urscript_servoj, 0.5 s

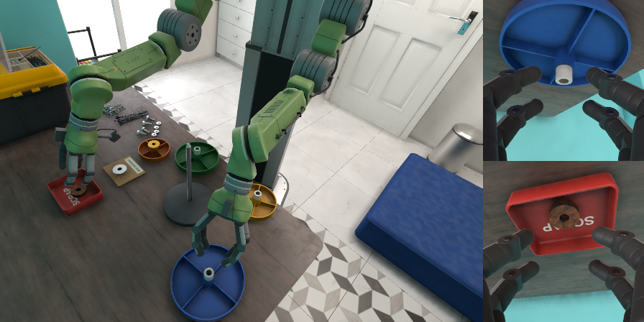R joints 7 21 14 52 148 76 95, 657 -308 79, 35 -20 -91, 51 86 1, 54, tips 18 -35 146, 18 35 147, -18 34 146, -18 -34 146. L joints -10 15 14 57 154 59 91, 683 130 85, 59 3 -81, -7 100 -1, 41, tips 19 28 146, 18 -28 146, -18 -28 146, -18 28 146. Torso joints 802. Base. Camera 932 227 632, -69 -21 -69, -40 91 12
servoj([0.1208, 0.3677, 0.2453, 0.9013, 2.5911, 1.3326, 1.6553]) # right
rq_move(146) # right
set_thumb([0.018, -0.035, 0.146]) # right
set_index([0.018, 0.035, 0.147]) # right
set_middle([-0.018, 0.034, 0.146]) # right
set_ring([-0.018, -0.034, 0.146]) # right
servoj([-0.1660, 0.2575, 0.2512, 0.9936, 2.6927, 1.0368, 1.5940]) # left
rq_move(173) # left
set_thumb([0.019, 0.028, 0.146]) # left
set_index([0.018, -0.028, 0.146]) # left
set_middle([-0.018, -0.028, 0.146]) # left
set_ring([-0.018, 0.028, 0.146]) # left
set_torso([0.802])
set_base([0.000, 0.000, 0.0000])

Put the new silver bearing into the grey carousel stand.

servoj([-0.0297, -0.0984, 0.3596, 1.3366, 2.3954, 1.3524, 1.9046]) # right
rq_move(148) # right
servoj([-0.1661, 0.2609, 0.2493, 0.9899, 2.6927, 1.0351, 1.5951]) # left
set_thumb([0.019, 0.027, 0.147]) # left
set_middle([-0.018, -0.028, 0.147]) # left
set_ring([-0.018, 0.029, 0.146]) # left
set_base([0.000, 0.000, 0.0001])
